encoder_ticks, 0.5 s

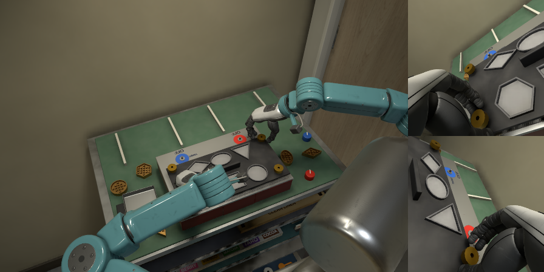R joints 108 37 -86 98 79 -62 25, 591 -87 940, 0 0 -100, 77 64 0, 34, tips 15 23 124, 24 71 125, 6 71 125. L joints 93 45 -67 136 58 -114 96, 465 186 937, 0 0 -100, -95 -32 0, 32, tips 15 -23 124, 24 -71 125, 6 -71 125. Torso joints 188. Base. Camera 14 309 1683, 64 -23 -73, -37 -93 -3
3275,2464,1070,3163,2950,1347,2333,34,15,23,124,24,71,125,6,71,125,3112,2557,1282,3597,2703,747,3141,32,15,-23,124,24,-71,125,6,-71,125,188,0,0,2048

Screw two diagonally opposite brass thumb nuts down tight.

3215,2394,1159,2920,3282,1238,1605,34,15,22,124,24,72,125,6,71,125,3445,2398,899,3405,3043,744,3786,34,15,-22,124,23,-71,125,6,-71,125,188,0,0,2048
